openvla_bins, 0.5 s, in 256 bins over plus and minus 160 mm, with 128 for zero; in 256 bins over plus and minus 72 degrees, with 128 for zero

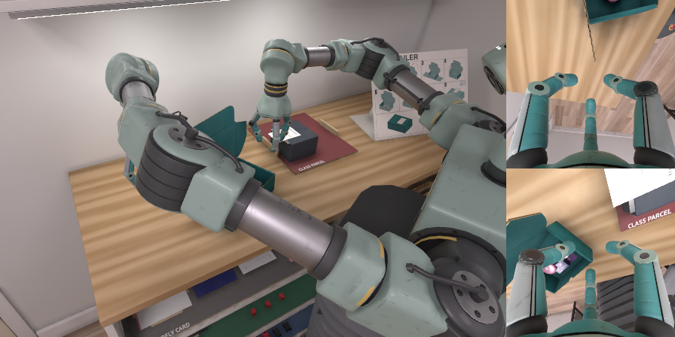R 53 -80 936, -3 78 62, 92 26 -28, 53, tips 0 -35 146, 30 17 147, -30 17 146. L -223 22 744, 0 80 60, 96 16 -22, 45, tips 0 31 147, 27 -15 147, -26 -15 147. Base. Camera 650, 3 -79 -62

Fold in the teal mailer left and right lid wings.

120 101 145 131 53 70 95 128 128 128 128 128 128 128 128 128 128 128 128 128 128 128 82 128 128 128 128 128 128 128 128 128 128 128 128
